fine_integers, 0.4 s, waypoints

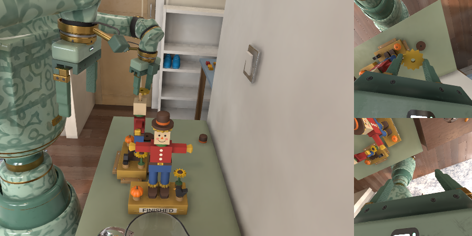R 361 -243 394, -9 0 -100, 0 -100 0, 110. L 395 177 248, -12 6 -99, 48 88 0, 53. Base. Camera 604 -717 635, -7 88 -48, 99 12 8
36131,-24286,39409,-31375,-20,1387,11000,39530,17677,24847,-7378,-29142,-474,5328,0,0,0

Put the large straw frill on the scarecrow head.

36116,-24308,39434,-31367,-19,1387,11000,43406,12212,31740,-9084,-28717,-667,4909,-4,-3,0
